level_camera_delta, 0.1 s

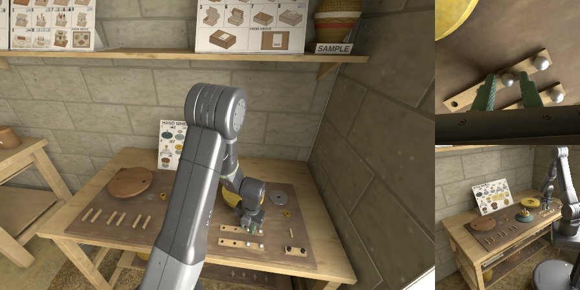R 125 692 442, 0 100 0, 85 0 -53, 32. Base. Camera 730, 0 54 84, 100 0 0

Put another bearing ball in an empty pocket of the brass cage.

R500501500500500500479 B500500500
